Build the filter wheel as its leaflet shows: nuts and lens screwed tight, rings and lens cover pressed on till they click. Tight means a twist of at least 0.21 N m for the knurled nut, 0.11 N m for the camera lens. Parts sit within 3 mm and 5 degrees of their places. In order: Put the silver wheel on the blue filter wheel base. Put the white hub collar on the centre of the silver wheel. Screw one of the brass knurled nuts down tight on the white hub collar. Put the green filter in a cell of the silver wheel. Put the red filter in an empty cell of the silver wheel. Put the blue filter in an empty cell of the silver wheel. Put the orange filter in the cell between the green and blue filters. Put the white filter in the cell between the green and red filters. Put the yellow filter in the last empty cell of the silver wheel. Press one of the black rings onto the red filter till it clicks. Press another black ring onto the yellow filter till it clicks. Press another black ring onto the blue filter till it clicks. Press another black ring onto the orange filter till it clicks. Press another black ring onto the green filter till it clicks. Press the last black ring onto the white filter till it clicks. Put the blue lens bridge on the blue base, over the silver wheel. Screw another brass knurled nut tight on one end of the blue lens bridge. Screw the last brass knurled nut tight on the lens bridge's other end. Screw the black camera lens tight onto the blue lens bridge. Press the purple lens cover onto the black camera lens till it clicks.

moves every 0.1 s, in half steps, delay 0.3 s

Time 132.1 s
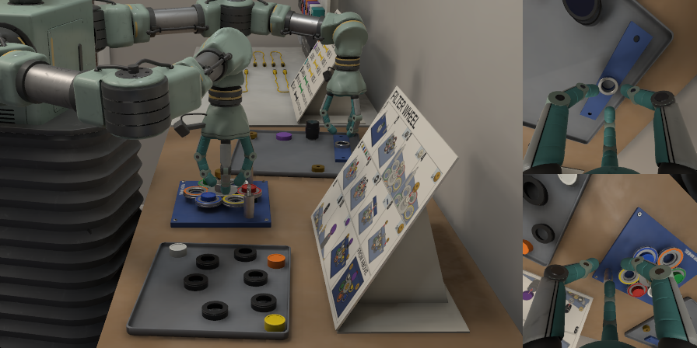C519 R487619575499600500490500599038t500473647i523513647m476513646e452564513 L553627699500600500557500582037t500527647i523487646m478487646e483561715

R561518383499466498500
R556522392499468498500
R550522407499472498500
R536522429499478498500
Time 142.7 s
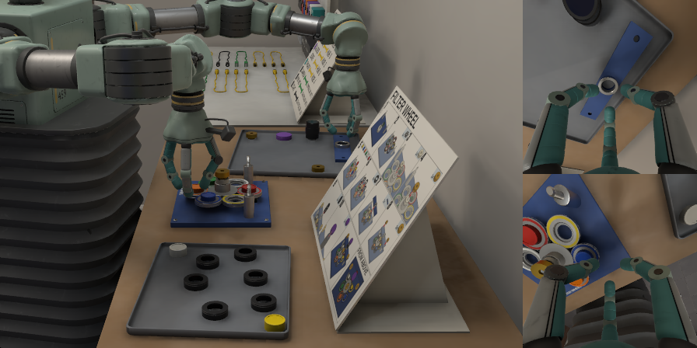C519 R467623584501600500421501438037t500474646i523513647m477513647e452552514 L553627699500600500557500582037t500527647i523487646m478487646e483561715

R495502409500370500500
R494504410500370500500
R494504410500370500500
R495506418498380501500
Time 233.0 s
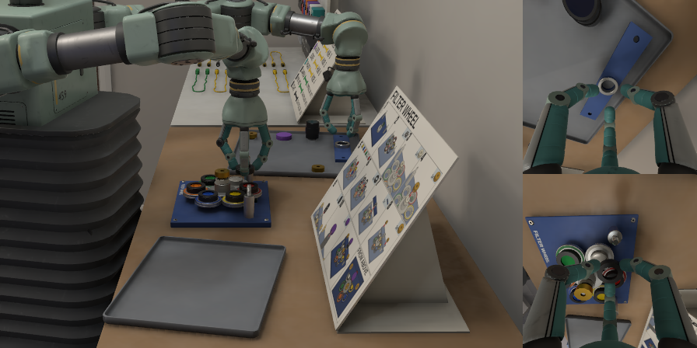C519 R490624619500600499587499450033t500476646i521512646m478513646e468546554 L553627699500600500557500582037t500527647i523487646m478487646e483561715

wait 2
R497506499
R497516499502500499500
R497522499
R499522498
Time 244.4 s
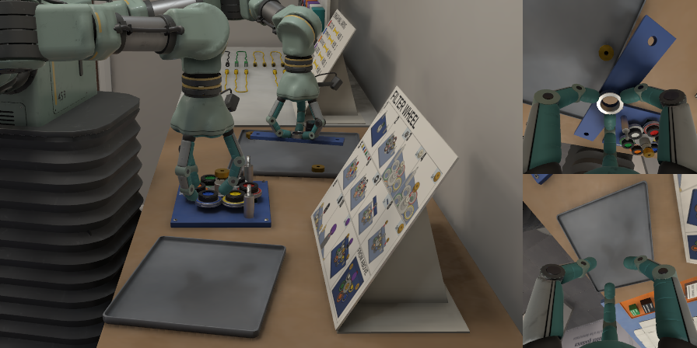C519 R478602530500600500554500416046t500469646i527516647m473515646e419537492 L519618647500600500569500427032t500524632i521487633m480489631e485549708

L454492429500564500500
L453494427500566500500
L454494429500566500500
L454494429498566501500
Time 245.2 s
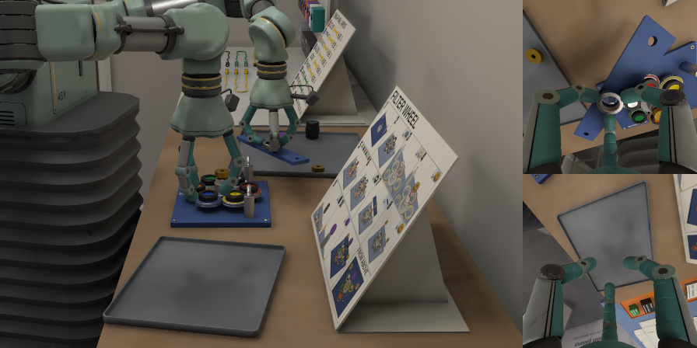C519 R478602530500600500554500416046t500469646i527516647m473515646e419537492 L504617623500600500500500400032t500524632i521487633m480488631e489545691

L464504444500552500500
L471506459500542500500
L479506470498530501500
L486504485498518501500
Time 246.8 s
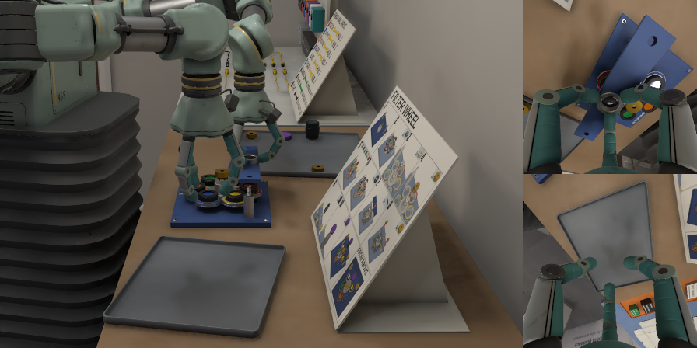C519 R478602530500600500554500416046t500469646i527516647m473515646e419537492 L495619607500600500453500412032t500524632i521487633m480488631e490545677

hold
hold
L497498504
Lm512504495
hold
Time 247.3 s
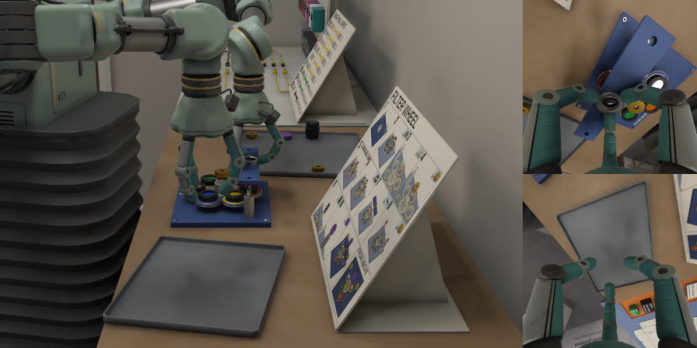C519 R478602530500600500554500416046t500469646i527516647m473515646e419537492 L495620608501600499451500413032t500524632i521487633m480488631e490546678

hold
L496498502
L496502502500498500500
L496506502
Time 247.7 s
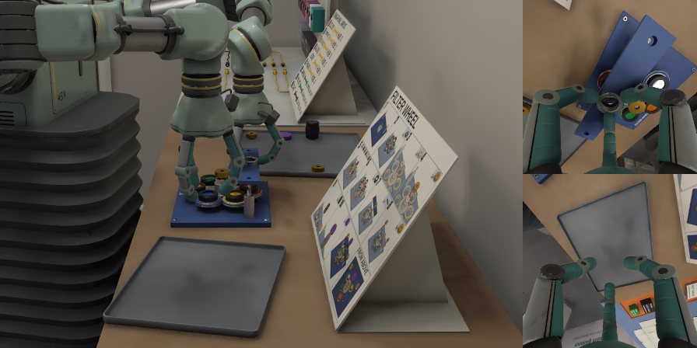C519 R478603530500600500554500416046t500469646i527516647m473515646e419537492 L495620608501600499451500413032t500524632i521487633m480488632e490546678

L498510501
L498510501
L499510503
L497508504
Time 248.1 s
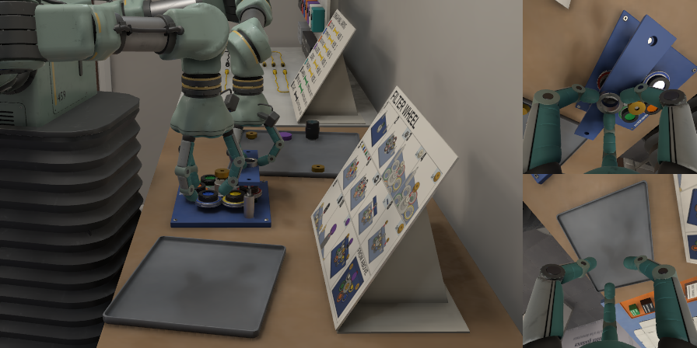C519 R478602530500600500554500416046t500469646i527516647m473515646e419537492 L495621608501600499452500412032t500524632i521487633m480488632e490546677

L497508504
L497508504
L499508503
L498510501
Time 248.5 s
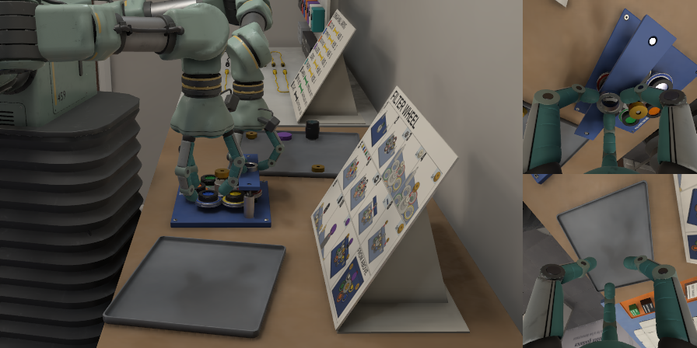C519 R478603530500600500554500416046t500469646i527516647m473515646e419537492 L495623608501600499452500412032t500524632i521487633m480488632e490548677

L498510501i483509487m511506495
L496510502
L497508504
L497506504
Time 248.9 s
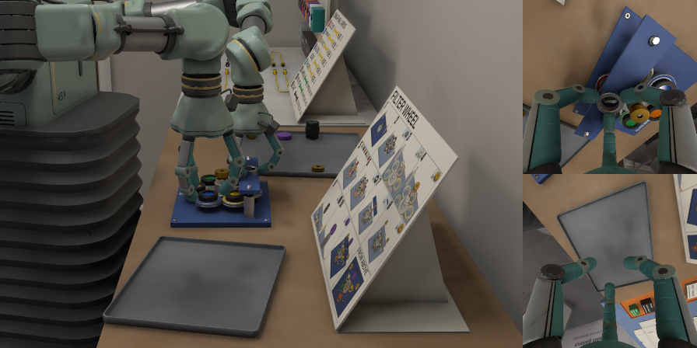C519 R478602530500600500554500416046t500469646i527516647m473515646e419537492 L495626608501600499452500412032t500524632i521487633m480488632e491549677

L497496504
hold
hold
hold
hold
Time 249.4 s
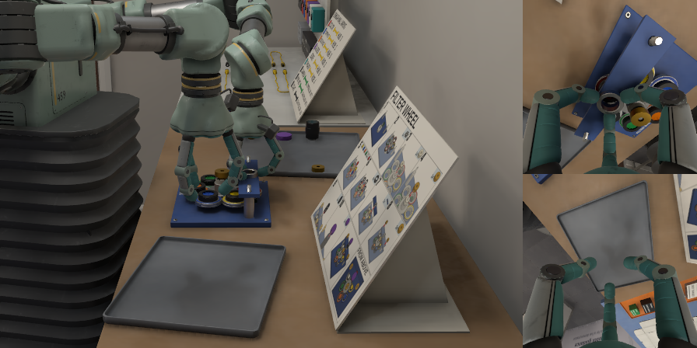C519 R478602530500600500554500416046t500469646i527516647m473515646e419537492 L495626608501600500452500412032t500524632i521487633m480488632e491550677

hold
Lt500492496i484508488
L498498501t500496498i492504495m506503498
Lt500501500i500500501m501500500
Lt500502500i501499500m499499500
Lt500503500i503499500m497499500
Lt500504500i503498499m497498500
Lt500504500i505498499m495497500
Lm494497501
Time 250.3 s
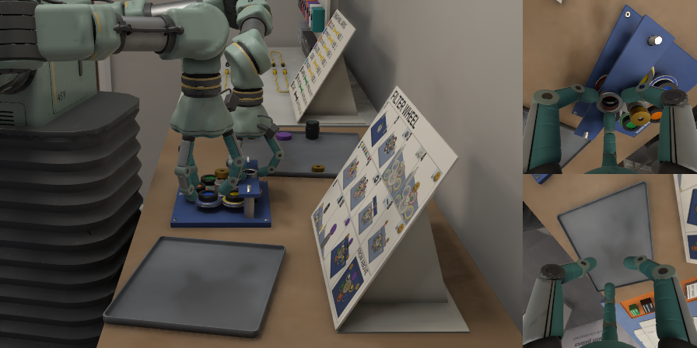C519 R478602530500600500554500416046t500469646i527516647m473515646e419537492 L495626608501600499452500412037t500527632i523486633m478487632e491550677

Lm494497501
L497494504i501500500m495498501
L497486504m496498501
L497474504
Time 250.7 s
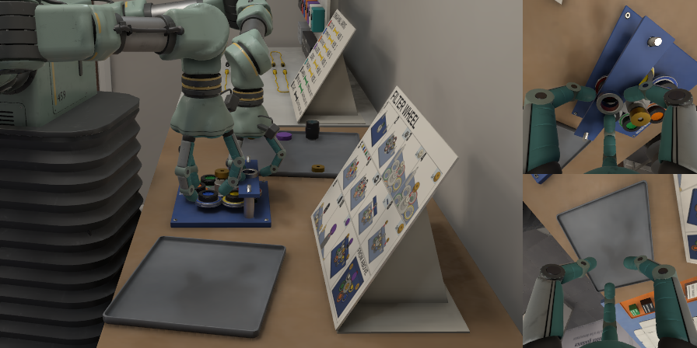C519 R478603530500600500554500416046t500469646i527516647m473515646e419537492 L495626608501600499452500412045t500530632i527484632m474485632e491550677

L499462503m500500501
L499456503t500500501m502501500
L499458503
L497468504
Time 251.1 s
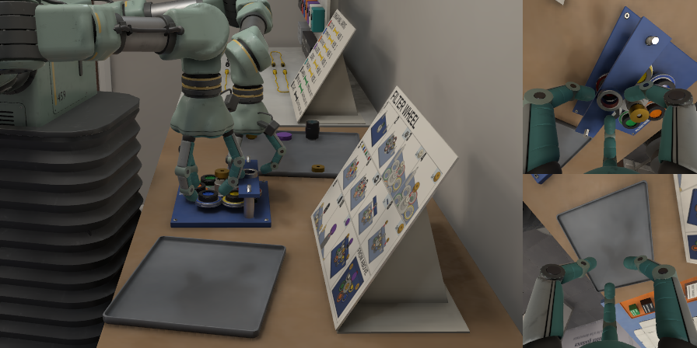C519 R478603530500600500554500416046t500469646i527516647m473515646e419537492 L495622608501600499452500412048t500531632i527485632m471483633e490548677

L497482504
hold
hold
L498496501
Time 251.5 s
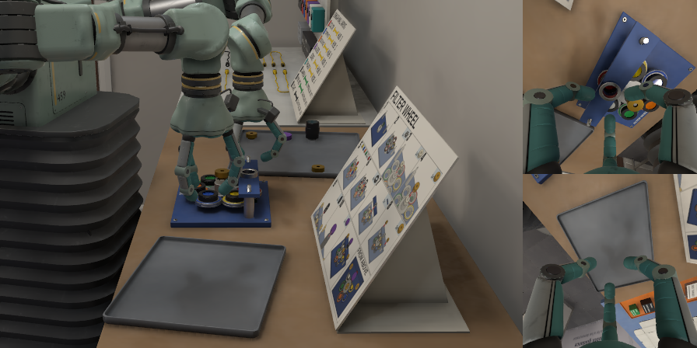C519 R478602530500600500554500416046t500469646i527516647m473515646e419537492 L495618608501600499452500412047t500531633i527485632m472484633e490544678

hold
Lt500501500i500500501
Lt500507506i506496507m494497506
Lt500520513i520488514m480488514
Lt500539514i532481514m468481514
Lt500540509i536479508m464479508
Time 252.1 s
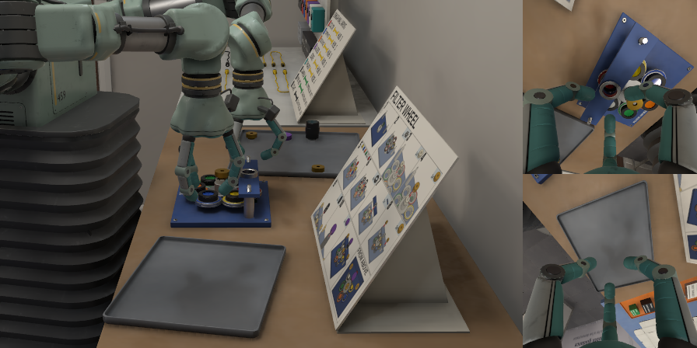C519 R478602530500600500554500416046t500469646i527516647m473515646e419537492 L495617608501600499452500412047t500531633i527484633m472484633e489544678

Lt500529501i526485501
Lt500516498i514492498m486492498
hold
hold
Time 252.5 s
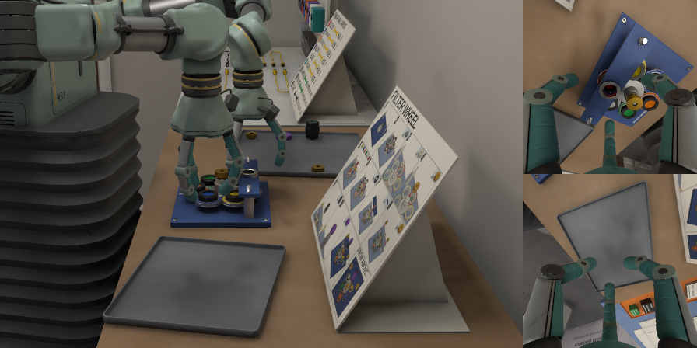C519 R478602530500600500554500416046t500469646i527516647m473515646e419537492 L495617608501600499452500412128t500571649i563464648m438464648e489544678

Lm499500500
L498498505498498501500t500493500i496503500m505503500
L498498519498492501500t500487500i490506500m511507500
L498498537498482501500t500488500i490506500
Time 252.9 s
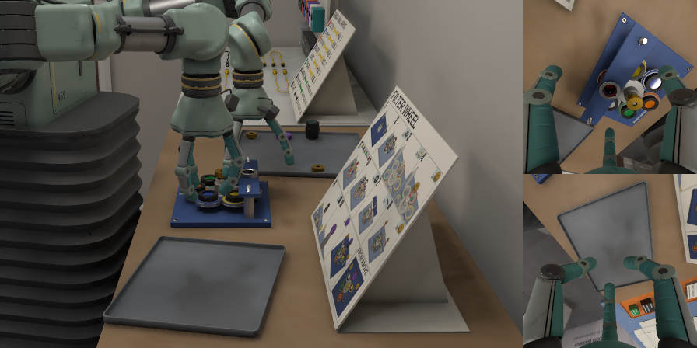C519 R478602530500600500554500416046t500469646i527516647m473515646e419537492 L495617608501600499452500412142t500582646i571459647m429459646e489544678

L498498563500470500500t500491500i490505500m510506500
L498498588500458500500t500494500i490505500m510506500
L496498611500448500500t500495500i490506500m511506500
L495498627500440500500t500495500i491506500m510506500
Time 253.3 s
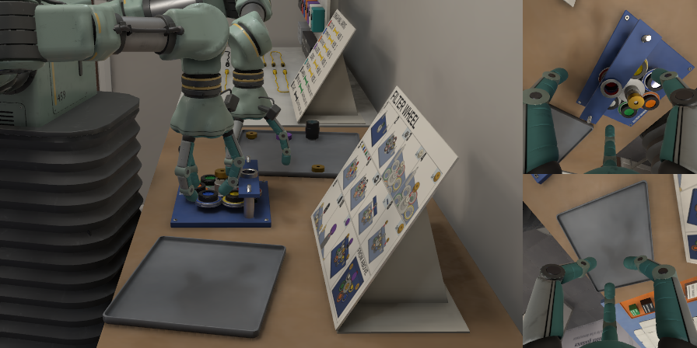C519 R478603530500600500554501416046t500469646i527516647m473515646e419537492 L495618613501600499459499409122t500569647i560466647m441466647e489544683

L495498636501434502500t500494500i491506500m510506500
L495498640501432502500t500493500i490506500m511506500
L495498640501432502500t500492500i490506500m511506500
L494500639501432502500t500491500i490506500m511506500
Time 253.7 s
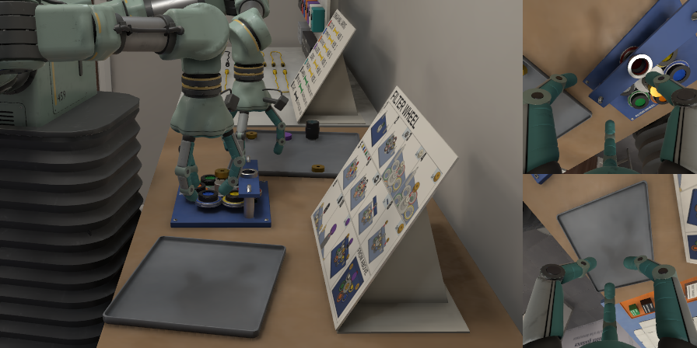C519 R478602530500600500554500416046t500469646i527516647m473515646e419537492 L495618632501600499490499400099t500562647i549472647m453473647e486545702

L496500638500432500500t500491500i490506500m510506500
L496502638501432502500t500491500i489506500m510506500
L494502639501432502500t500490500i489506500m511506500
L494504639501432502500t500488500i489506500m509505500
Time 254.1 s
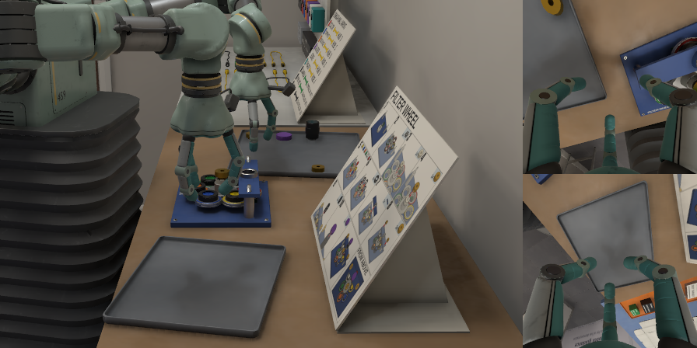C519 R478602530500600500554500416046t500469646i527516647m473515646e419537492 L495618652501600499525499403077t500553647i539478647m464479647e477548723

L494504639501432502500t500488500i495503500m505503500
L496506638500432500500t500487500i495503500m503502500
L496508638500432500500t500493500
L495510636502432499500t500495498i491505497m508504497
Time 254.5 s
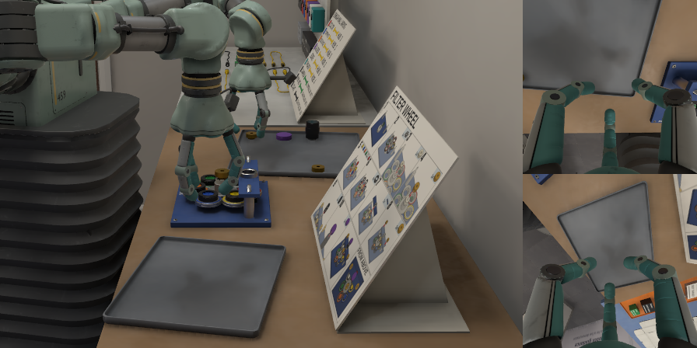C519 R478602530500600500554500416046t500469646i527516647m473515646e419537492 L495618675500600499560499420050t500540647i526485647m475486647e463551741

L495512636503432501500t500496500i499500500m501500500
L496516633501434502500t500494499i494503498m506503498
L494520621501440502500t500489497i489506495m511507495
L495524605500448500500t500499500i500500499m499500500
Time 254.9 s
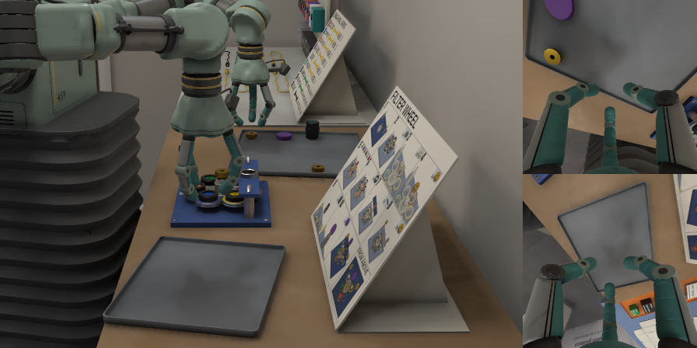C519 R478602530500600500554500416046t500469646i527516647m473515646e419537492 L495620701501600499589499454034t500530646i520489646m480488645e448557754

L497528575502458499500i506497502m494497502
L498526550502468499500
L499518525
L498508510
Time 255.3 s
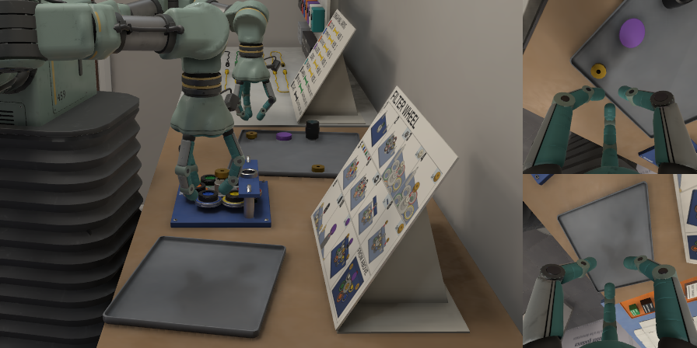C519 R478602530500600500554500416046t500469646i527516647m473515646e419537492 L495624718500600499598500481023t500523645i515491644m484491644e437561760

hold
L497498499500500500500
hold
hold
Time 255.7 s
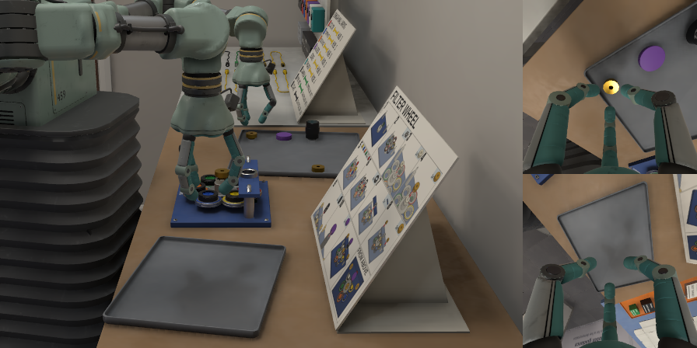C519 R478602530500600500554500416046t500469646i527516647m473515646e419537492 L495627722500600499600500492037t500527646i523487647m477487646e435562761

L498508496
L499522494
L499534494503500501500
L498536496
L499532498
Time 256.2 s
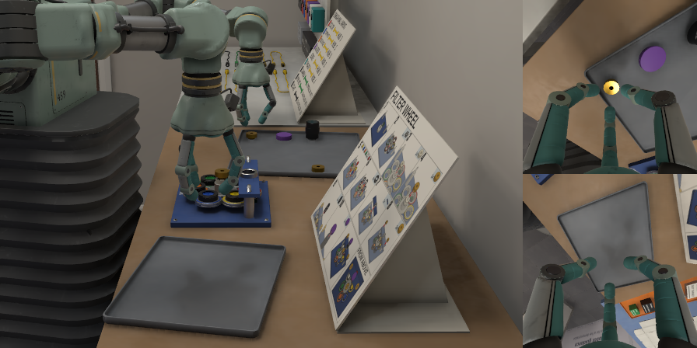C519 R478602530500600500554500416046t500469646i527516647m473515646e419537492 L495628722500600499600500492037t500527646i523487647m477487646e436562761

L497526499
L497518499
L497512499
L497506499
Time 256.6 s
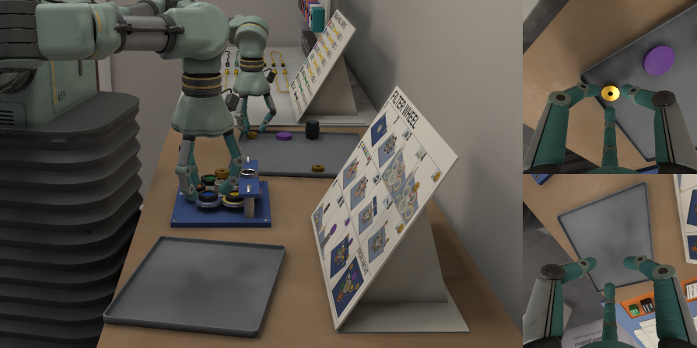C519 R478602530500600500554500416046t500469646i527516647m473515646e419537492 L495634722500600500600500492037t500527646i523487647m477487646e437563760

hold
hold
hold
hold
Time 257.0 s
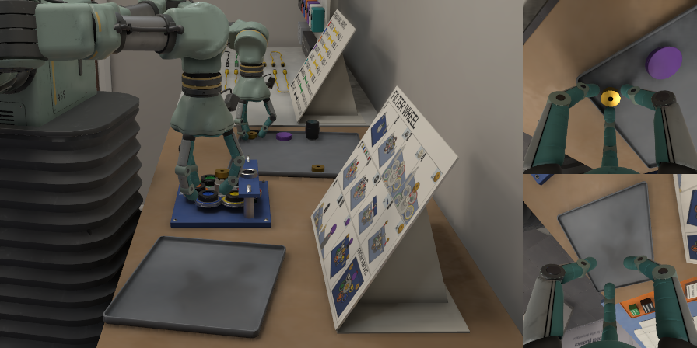C519 R478602530500600500554500416046t500469646i527516647m473515646e419537492 L495637722500600500600500492037t500527646i523487647m477487646e437564760

hold
L498496496
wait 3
Li499500500m501500500
Lt500496500i495502500m504502500
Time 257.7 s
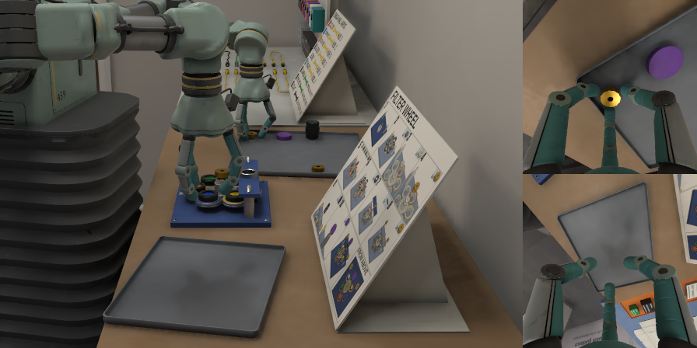C519 R478602530500600500554500416046t500469646i527516647m473515646e419537492 L495637721500600500600500492037t500527646i523487647m477487646e437564760

hold
Lt500496500i496503500m504502500
Lt500496500i495503500m504502500
Lt500496500i500501500m504502500
Lt500501500m504502500
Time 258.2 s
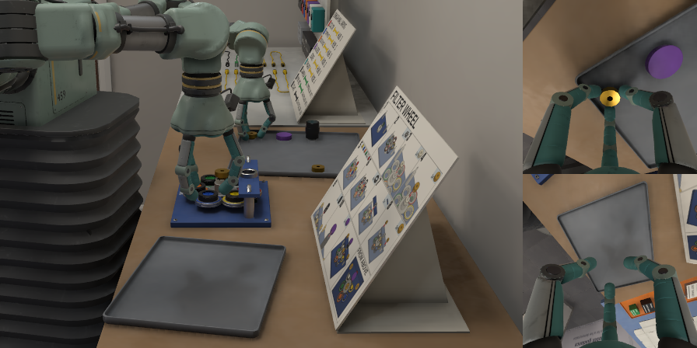C519 R478602530500600500554500416046t500469646i527516647m473515646e419537492 L495637721500600500600500492029t500523646i519489647m481489646e438564760

Lt500498499i497503498m501501499
Lt500494497i490506495m507504496
L497492499t500490496i486508494m509506495
L497480499m510506495
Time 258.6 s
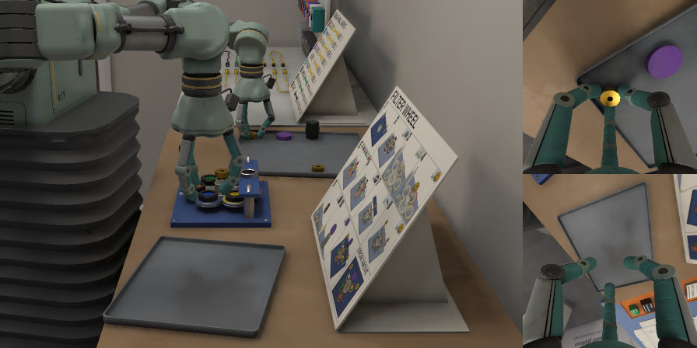C519 R478602530500600500554500416046t500469646i527516647m473515646e419537492 L495637721500600500600500492027t500523647i519489647m483490647e438564760

L498472487499494498500i489507495
L498470472500484500500e514486493
L499474447500468500500e532484484
L501480424500452500500e549482476
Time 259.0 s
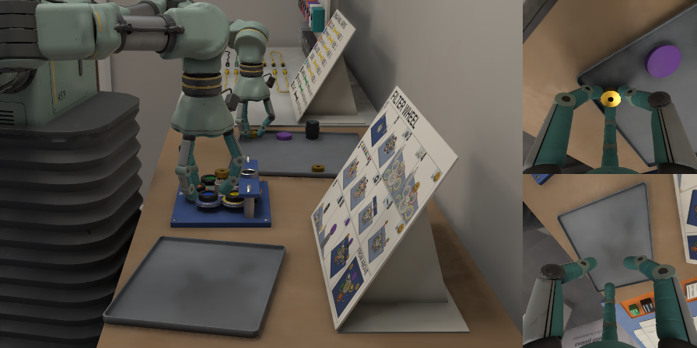C519 R478602530500600500554500416046t500469646i527516647m473515646e419537492 L495635721500600500600500492024t500522646i517490646m483491646e437563760

L499486402500440500500
L498490387500430500500t500490496i488508494m512506494
L498492378498426501500t500489495i487509493m513506493
L499496376498422501500t500487495i485510492m514507493
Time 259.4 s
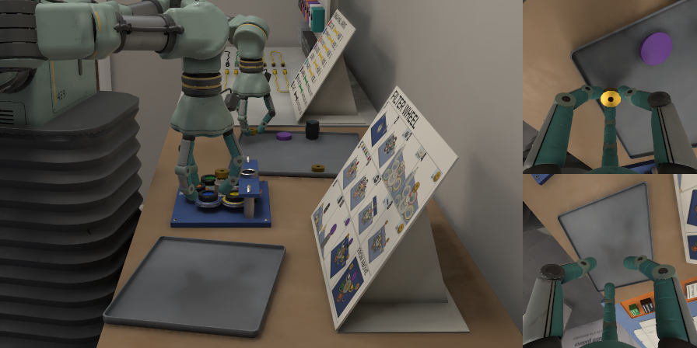C519 R478603530500600500554500416046t500469646i527516647m473515646e419537492 L495632710500600500599500515024t500522646i517490646m483491646e443561757

L499496376498422501500
L499496376500422500500
L499486376500422500500t500488495
L500472377500424500500
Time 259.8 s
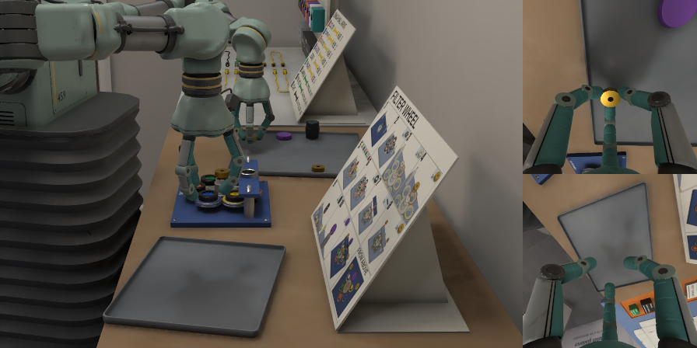C519 R478602530500600500554500416046t500469646i527516647m473515646e419537492 L495631690500600500583500555024t500521646i517490646m484491646e457560748

L499460380499424498500e577490416
L498452383499426498500
L499450385499426498500
L499450385498426501500
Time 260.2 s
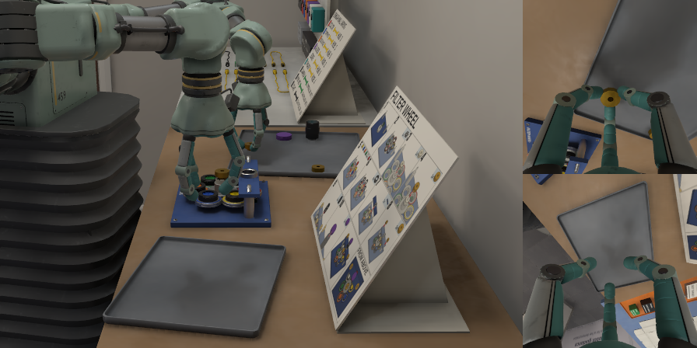C519 R478602530500600500554500416046t500469646i527516647m473515646e419537492 L495628670500600500552500585024t500521646i517490646m484491646e470561735

L499454385498432501500
L498456387498444501500
L498464396500462500500
L499474407500478500500
